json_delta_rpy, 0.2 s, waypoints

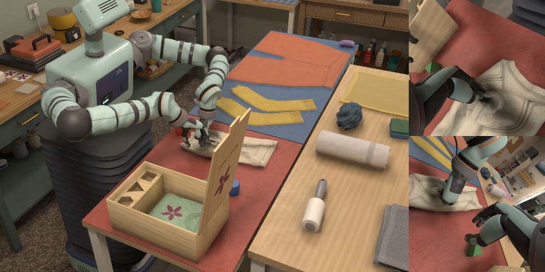R 480 -66 133, 0 0 -100, 71 70 0, 28, tips 13 19 104, 18 60 105, 3 60 106. L 445 68 40, -2 41 -91, -4 91 41, 0, tips 10 -35 104, 18 -39 104, 3 -40 106. Base. Camera 1076 -1083 1004, -39 71 -58, 89 46 -3

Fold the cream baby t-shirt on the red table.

{"right": {"thumb": {"thumb_x": -0.2, "thumb_y": -0.2, "thumb_z": 0.1}, "index": {"index_x": 0.2, "index_y": 0.2, "index_z": 0.7}, "middle": {"middle_x": 0.0, "middle_y": -0.1, "middle_z": 0.0}}, "left": {"position": {"x": 1.1, "y": -2.2, "z": -3.5}, "thumb": {"thumb_x": 8.4, "thumb_y": -33.5, "thumb_z": -20.2}, "index": {"index_x": -5.0, "index_y": 22.2, "index_z": -13.4}, "middle": {"middle_x": 2.0, "middle_y": 12.4, "middle_z": -8.0}}}
